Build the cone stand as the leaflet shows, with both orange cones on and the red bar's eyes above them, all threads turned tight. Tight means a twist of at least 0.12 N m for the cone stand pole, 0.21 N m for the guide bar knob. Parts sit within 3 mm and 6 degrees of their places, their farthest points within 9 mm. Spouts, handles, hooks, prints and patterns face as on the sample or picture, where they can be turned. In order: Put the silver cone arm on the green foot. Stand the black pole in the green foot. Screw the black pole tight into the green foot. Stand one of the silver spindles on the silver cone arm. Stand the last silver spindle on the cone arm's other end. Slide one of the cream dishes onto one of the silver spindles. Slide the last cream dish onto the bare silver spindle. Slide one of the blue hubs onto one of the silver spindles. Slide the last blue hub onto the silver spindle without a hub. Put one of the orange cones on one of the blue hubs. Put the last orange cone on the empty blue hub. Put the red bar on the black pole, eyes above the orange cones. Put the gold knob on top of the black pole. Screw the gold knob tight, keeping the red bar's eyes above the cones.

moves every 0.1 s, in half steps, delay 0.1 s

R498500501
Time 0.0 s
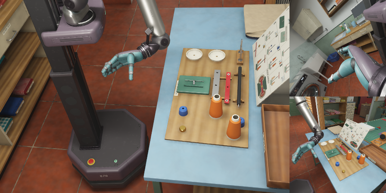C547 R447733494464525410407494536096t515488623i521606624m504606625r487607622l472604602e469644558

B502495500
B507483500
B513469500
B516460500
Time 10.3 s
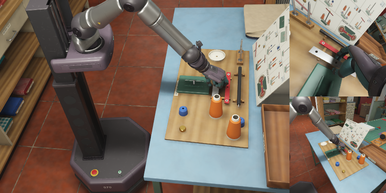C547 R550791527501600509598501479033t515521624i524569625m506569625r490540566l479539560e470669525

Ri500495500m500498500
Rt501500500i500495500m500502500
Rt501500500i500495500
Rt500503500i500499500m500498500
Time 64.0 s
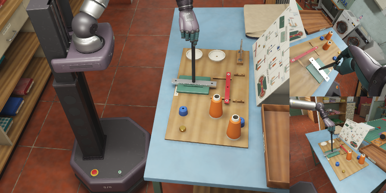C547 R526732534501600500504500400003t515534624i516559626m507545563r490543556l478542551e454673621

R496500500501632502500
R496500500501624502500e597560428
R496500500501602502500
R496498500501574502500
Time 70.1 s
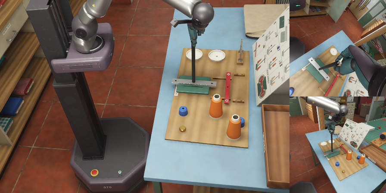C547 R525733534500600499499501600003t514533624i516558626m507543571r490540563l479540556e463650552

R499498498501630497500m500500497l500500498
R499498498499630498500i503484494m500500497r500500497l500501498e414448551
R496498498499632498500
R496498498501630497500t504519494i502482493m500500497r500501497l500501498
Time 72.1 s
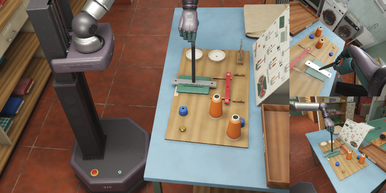C547 R525733534501600500473500404003t515534624i516559626m507545563r490543555l478542551e462682622

R497498499501610502500
R497498499501586502500
R497498499501552502500
hold
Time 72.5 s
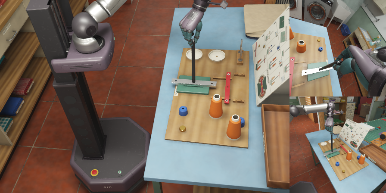C547 R525733534501600499423500437003t516534624i516559626m507545563r490543555l478542551e476691612

hold
Rt502517494i504481492
hold
hold
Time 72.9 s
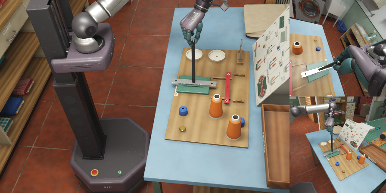C547 R525733534500600499419499442003t516534624i517559626m507545563r490543555l478542551e478692609

R498498497502480499500t501509497i500490496
R498498497502458499500t501500500i498500500
R498496497502424499500t501498500i497502500e448480556
R498496497500396500500t501496500i499504500
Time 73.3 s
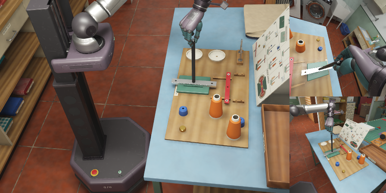C547 R525733534500600500428500431005t515533624i517560626m506545563r490543555l478542551e476690611

R498496497500378500500t500493500i498507499m500500502r500499502l500499501
R498496497499370498500i499507499m500497504r500498506l501497503
R496498498499368498500t500497500i499504500m500499507r500499504l500499504e397400524
R496500498497370499500m500500504r500498504l500499503
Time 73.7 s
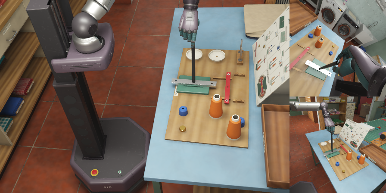C547 R525732534500600502488502401014t515526624i515567625m507543566r490541559l478540553e463682621

R496500498496374498500t500501500i500499500m500501505r500499505l500499506
R498500497496376498500m500500505
R496502498499382498500
R496502498499388498500r500500502
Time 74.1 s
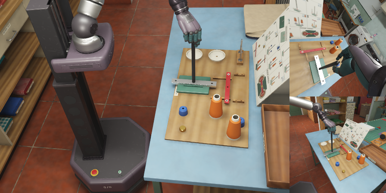C547 R525733534499600501558501418013t516527624i515567625m507543572r490540564l478539559e447659614

R499500498501394497500
R500494500500402496500
R500490500500410496500e463454356
R498488501500410496500e484478395
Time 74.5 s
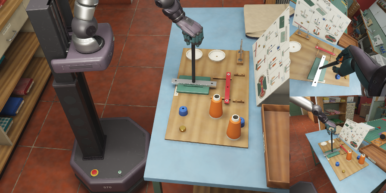C547 R525734534498600501594502466013t516527624i515567625m507543574r490540566l478539559e435637582

R498490501500404496500e511494423
R500492500500394496500
R500496500501384497500
R500498500502374496500
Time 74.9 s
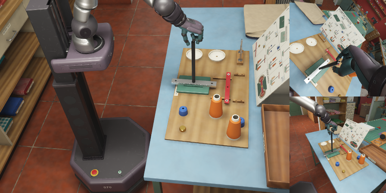C547 R525732534499600499596501529013t516527624i515567625m507543574r490540566l478539559e438636565

R499498498503370498500
R496498498503368498500
R496500498503368501500e594554451
R494502499501368502500
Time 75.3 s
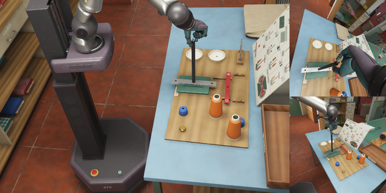C547 R526732534501600499558500582013t516527624i515567625m507543574r490540566l478539559e448640558

R494502499501368502500
R494502499501370502500
R494500499501390502500e563552484
R496500500501414502500
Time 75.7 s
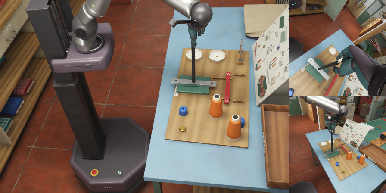C547 R525732534501600500478500598013t516527624i515567625m507543574r490540566l478539559e464651551

R497498499501446502500
hold
hold
R497500499
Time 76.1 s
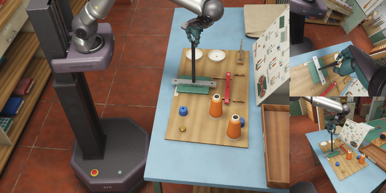C547 R525732534500600501456499590013t516527624i515567625m507543574r490540566l478539559e467654551

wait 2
Rt500504500i500496500
R498500501
Rt500504500i500495500
R497500502497502499500t499504500i500495500
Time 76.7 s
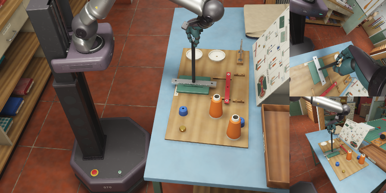C547 R525733534500600501456499590008t516530624i516564625m507543574r490540566l478539559e468655551

R497500502497520499500t499504500i500495500
R498498501500542500500t499499500i500495500
R498498501500576500500t500501500i500498500
R498500501500602500500t501509497i501493497m500500499r500500499l501500499e450458514
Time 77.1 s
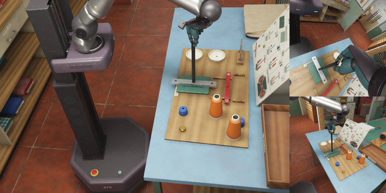C547 R525733534500600500469500595006t515531625i516559626m507543574r490540566l478539559e466653551

R497498499500620500500t502517495i502487495m500500497r500500497l501501497
R497498499501628497500t503520493i503483493
R497496499501632497500i503484494m500500497r500500497e419446543
R497496499501632497500m500500497r500500497l500500498
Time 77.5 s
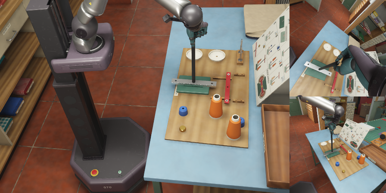C547 R526733534500600499536501593003t514533624i516558625m507543571r491540563l479540557e457646554

R497498499502632499500m500500497l500500498
R497498499500630500500m500500497r500500497l500501498
R497498499499624498500m500500497r500500497l501501498
R496498500499618498500
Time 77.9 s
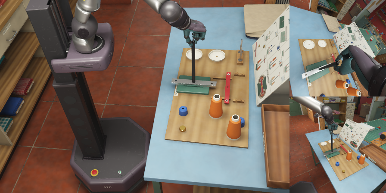C547 R526733534499600500591501543003t513534624i517558625m507543567r491540560l479540554e442638562

R496498500499608498500t505518494i502483493m500500497r499501498l500501498e449488558
R496498500499600498500
R497498499499592498500
R497500499497592499500m500501498r500501499l500501498e521534633
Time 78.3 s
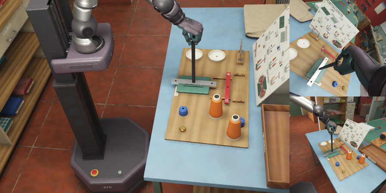C547 R525733534499600501598501481002t514534624i516559625m507543564r490541558l479541552e433635571

R497500499497596499500
R498496501497602499500
R498496501497608499500t503517494r500501499
R498496501496614500500
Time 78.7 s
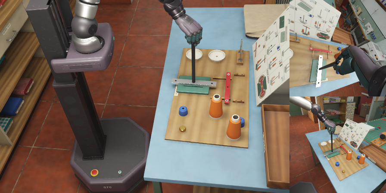C547 R525733534500600502573501432003t516534624i516559625m507545563r490542557l478542551e438643595

R498496501497620502500e593680642
R498496501498626501500
R498496501498630501500
R498498501498632501500
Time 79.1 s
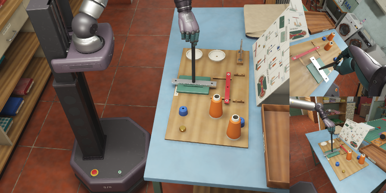C547 R525733534501600501512501401003t515534624i516559625m507545563r490542556l478542550e453670620

R498498501499632503500
R497498499499630503500e602574437
R497498499501612502500
R497496499501588502500
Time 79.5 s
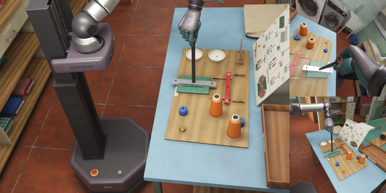C547 R525733534501600500441500419003t515534624i516559625m507545563r490542556l478542550e469687617

R497496499501554502500
R497496499501528502500
hold
hold
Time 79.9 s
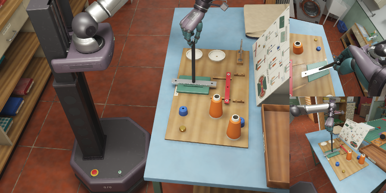C547 R525733534500600499419500442003t516534624i516559625m507545563r490542556l478542550e478691609

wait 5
R496494498
hold
hold
Rt502510497i502490497
R497494495t500501500i500499500
Rt500498500i500502500
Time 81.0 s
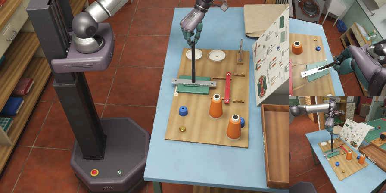C547 R525733534500600500418500442004t516533624i516559625m507545563r490542556l478542550e478691609

R497496495500498500500t500496500i499504500
R496498498500488500500t500494500i499507500m500500502r500499502l500499501
R496500498500476500500t500494500m500500504r500499504l500499503
R497500499500456500500t500497500m500499504l501498506
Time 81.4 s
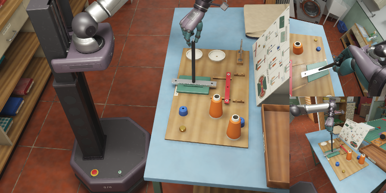C547 R525732534500600500421500439012t515528624i515564626m507544564r490542557l478542551e478690609

R498500497499442498500m499499507r500499507l500499504e460490546
R499500498498430497500m499500505r500499505l501497504
R496498498497426495500m500501504r500499505l501498503
R496498498497426495500m500500502l501499503
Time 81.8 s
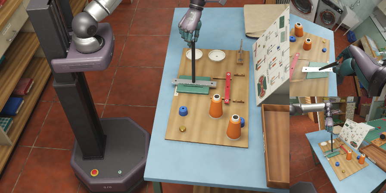C547 R525733534501600500445500417015t515526624i515567626m506543570r490540564l479539557e472688615

R496498498497426492500m500500502
R496500498496426490500m500500502
R496500498497424488500m500500502l500500501e427440522
R493500497498424485500m500500502
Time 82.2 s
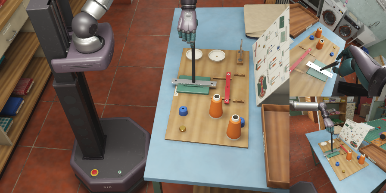C547 R525733534506600500485501401015t515526624i515567626m506544573r490540566l479539559e460680622

R493498497500426481500
R494498494503426479500
R494500494507426477500
R495506492509430476500e427356367
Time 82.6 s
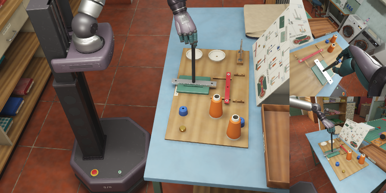C547 R525733534515599506529501404015t515526624i515567626m506543574r490540566l479539560e448665620

R495510492511434477500
R496512493511444479500
R497508495510456482500
R497506495509464485500
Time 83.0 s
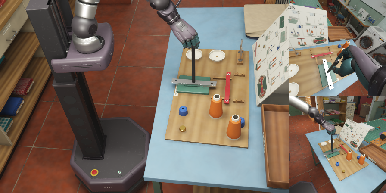C547 R525735533523595521564502423015t515526624i515567626m506543574r490540566l479539560e434638586

R498506497509468488500
R498506497509470488500
R498512497511466488500
R497518495518458487500
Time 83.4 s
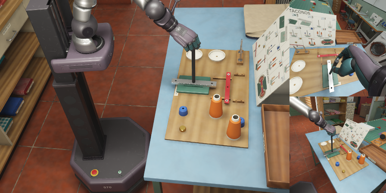C547 R525737533524592529575501434015t515526624i515567626m506543574r490540566l479539560e431634571

R500524493523450484500
R504530491531440481500
R507538489538432479500
R506546487548428482500
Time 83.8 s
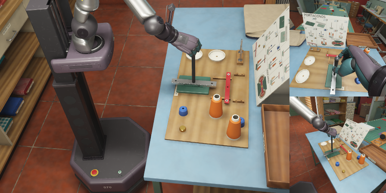C547 R525741533520585549591502460015t515526624i515567626m506543574r490540566l479539560e439636561

R504554488555426487500
R504560491560426494500
R502564492564426500500
R501558494557436505500e598650392
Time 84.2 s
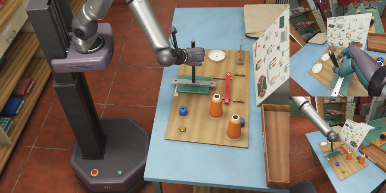C547 R526749533499565576600501501015t515526624i515567626m506543574r490540566l479539560e462651543

R500548496546448507500
R497530499531466504500
R497516502517484504500
hold
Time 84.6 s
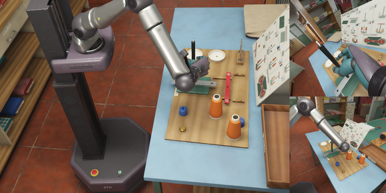C547 R526756532474544586596499529015t515526624i515567626m506543574r490540566l479539560e475673528

R498500501
hold
hold
R498502501t500505500i501494500
R499504503
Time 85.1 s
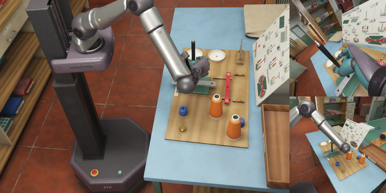C547 R526756532473542587595500530014t515526624i515567626m506543574r490540566l479539560e476675527

Ri501494500
Rt499504500i500494500
Rt499504500i500494500
Rt500504500i500499499
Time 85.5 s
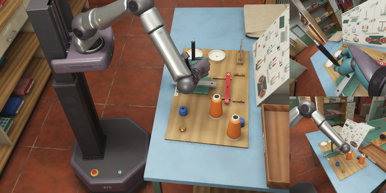C547 R526757533473542587595500530006t515532624i516561626m506543574r490540566l479539560e476676527

Rt501507498i502490497
Rt503524490i505473488m500500497r500501498l500501498
R497498502498506501500t505538480i508460477r500500497l501500497
R496498500498514501500t506541476i509458472m500500497l501500497
R493498500500526500500t506541476i509458472m500500497r500500497l501500497
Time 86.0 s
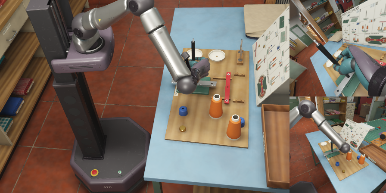C547 R526757533473542587596500529002t515534624i516558626m506544572r490540564l479539558e476675527

R490498499500534500500t506541477m500500497r500500497
R490498499500540500500t506540477m500500497l500500498
R493498500499542498500m500500497r500500497l500500498
R493498500499544498500e479462515
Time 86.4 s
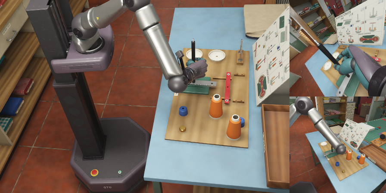C547 R525757533488542590599501513001t514536623i516559626m507544569r491540561l479539555e473670528

R493498500500544500500t507539478m500500497r500501497l500501498
R493500500500546500500
R493500500500546500500i510456471m500500497l500501498
R492500503499546498500r499501499l500501499
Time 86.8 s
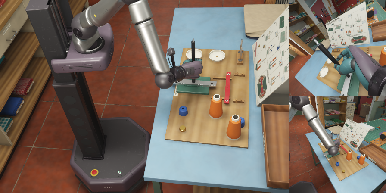C547 R525757533511542590599500487000t514536623i516559626m507544565r491541558l479540553e469664530

R492500503499544498500
R494500501500544500500m500501499r499501499l500501499
R494500501500544500500
R494500501500546500500
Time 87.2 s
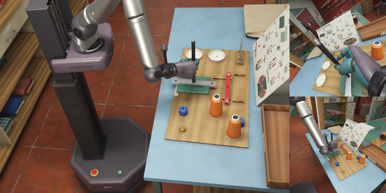C547 R525757533534542584593500463000t514537623i516560626m507544564r490541557l478541551e465659533

R495500503499546498500t508537479r500502499
R495500503497546499500
R495500503498544501500
R495500503500538500500
